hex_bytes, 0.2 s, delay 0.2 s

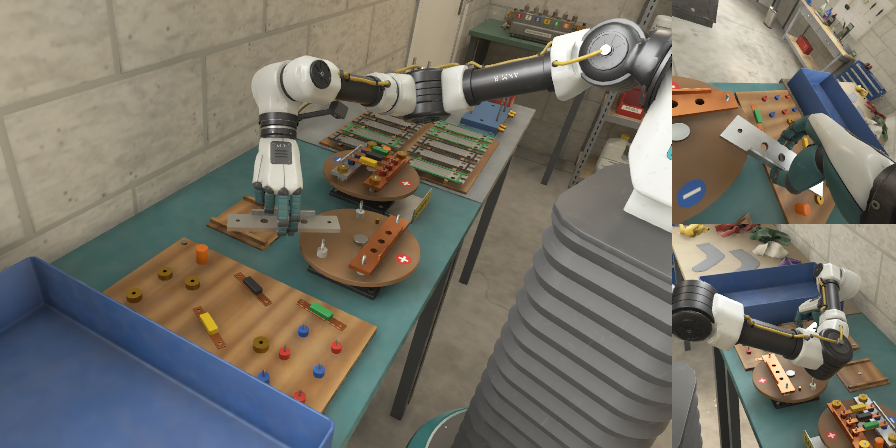R -29 484 706, 0 100 0, 16 0 -99, 34, tips 15 22 124, 23 71 125, 6 71 125, -10 42 56, -22 42 51. Base. Camera 598, 7 56 82, 99 -12 0

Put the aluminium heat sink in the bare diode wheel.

9337D57E1814804583CC3800800800800800800800800800800800800800800800800800800
